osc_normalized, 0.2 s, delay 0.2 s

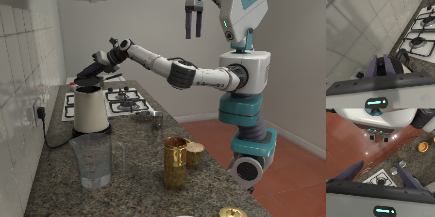R 300 54 431, 0 0 -100, 0 100 0, 128. L 654 491 262, 84 23 -50, 0 -91 -42, 23. Camera -182 1325 492, 43 -84 -32, -89 -46 0

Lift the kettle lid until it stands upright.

[0.000, 0.000, 0.000, 0.000, 0.000, 0.000, -1.00, 0.032, -0.032, 0.023, 0.162, 0.160, 0.001, 1.00]
